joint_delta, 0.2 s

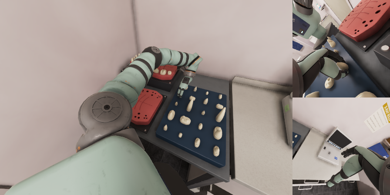R joints 147 67 -91 84 -109 115 -171, 429 -173 489, 0 0 -100, 100 0 0, 81, tips 13 -10 103, 18 89 104, 3 90 105. L joints 83 59 -98 55 -91 124 -7, 476 366 11, 0 0 -100, 87 49 0, 18, tips 13 -25 103, 20 -55 105, 5 -55 104. Torso joints 308. Base. Head 58 44. Camera 69 71 468, 33 62 -71, 85 -52 -6

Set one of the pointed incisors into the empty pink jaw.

R501500500500500500500500 L503502499502499503499484t500495499i499505499m500503500 B500500500
